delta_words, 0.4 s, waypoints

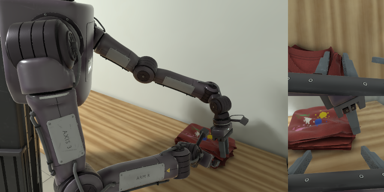R 301 505 700, 55 50 67, 77 0 -63, 110. L 402 505 733, 26 94 -22, -64 -1 -77, 28. Base. Camera 581, 4 37 93, 99 -12 0

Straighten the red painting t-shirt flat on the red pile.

L left 2 near 1 tipaway 0 open 4 B500500500
